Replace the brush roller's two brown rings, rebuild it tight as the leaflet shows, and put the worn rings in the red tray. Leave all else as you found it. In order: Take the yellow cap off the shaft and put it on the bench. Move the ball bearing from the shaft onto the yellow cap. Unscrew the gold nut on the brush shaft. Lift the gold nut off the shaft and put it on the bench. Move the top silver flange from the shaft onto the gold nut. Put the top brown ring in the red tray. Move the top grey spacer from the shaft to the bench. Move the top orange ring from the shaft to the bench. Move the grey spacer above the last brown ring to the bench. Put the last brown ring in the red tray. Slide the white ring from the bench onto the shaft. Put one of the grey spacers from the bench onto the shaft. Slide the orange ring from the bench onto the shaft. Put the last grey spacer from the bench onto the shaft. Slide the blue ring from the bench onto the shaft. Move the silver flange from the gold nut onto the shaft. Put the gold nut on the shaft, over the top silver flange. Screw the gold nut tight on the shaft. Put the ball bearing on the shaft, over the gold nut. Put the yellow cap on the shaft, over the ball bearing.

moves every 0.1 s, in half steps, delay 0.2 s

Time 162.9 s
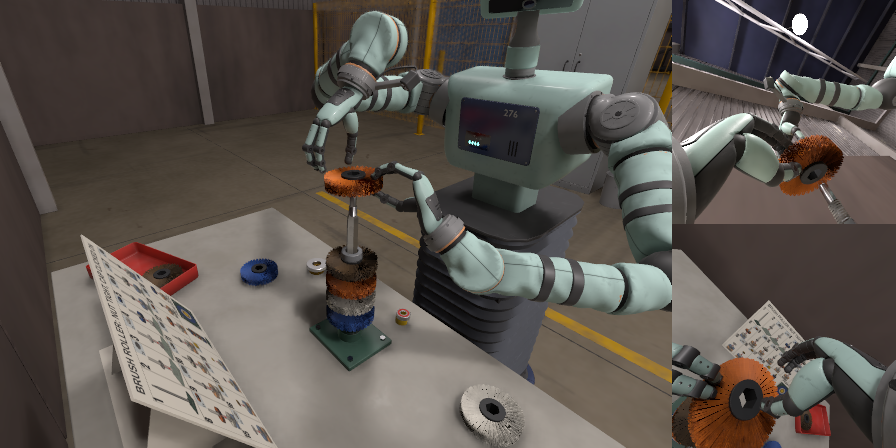C528 R499544394500600500421500439046t512510604i520569605m505569605e496527475 L516552390414500550500600500017t513476604i520447605m506446605e625578362

hold
R499496504
hold
hold
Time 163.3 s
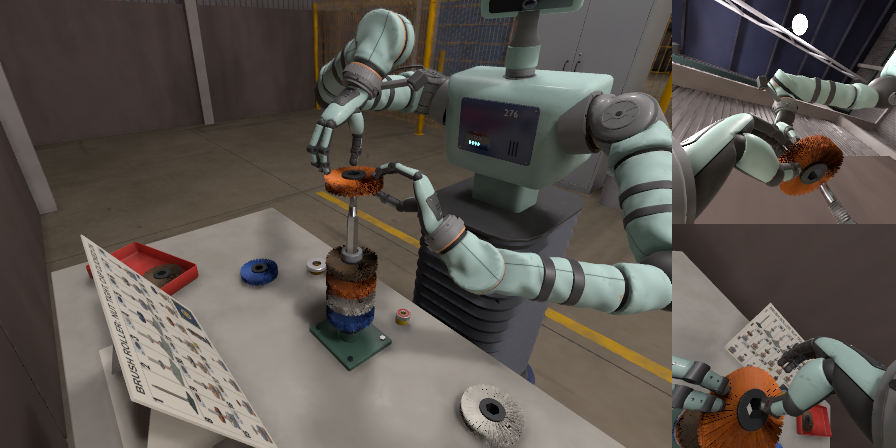C528 R500543392500600500421500439046t512510604i520569605m505569605e498526473 L517552390414500550500600500017t513476604i520447605m506446605e625578362

hold
hold
R501496504
R501496506
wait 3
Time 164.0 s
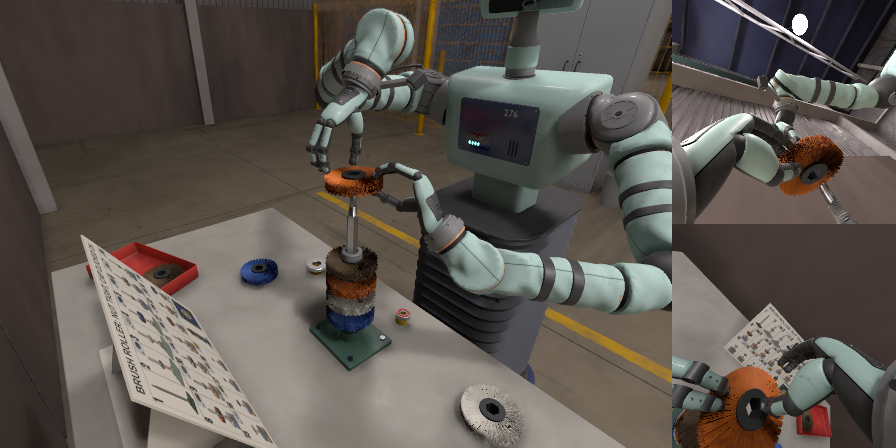C528 R500543392500600500421500439046t512510604i520569605m505569605e498526473 L517552390414500550500600500017t513476604i520447605m506446605e625578362

R502506502
R502516500
R502520500
R502522502
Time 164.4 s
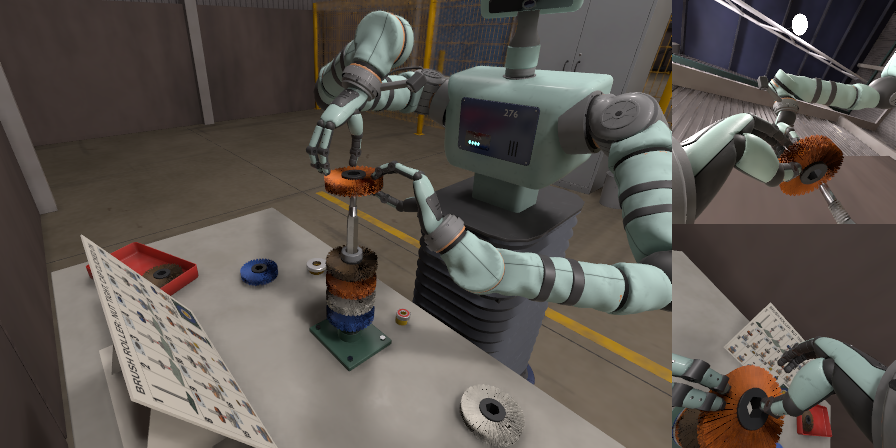C528 R500544392500600500421500439046t512510604i520569605m505569605e497527473 L517552390414500550500600500017t513476604i520447605m506446605e625578362

R501522504
R501518504
hold
hold
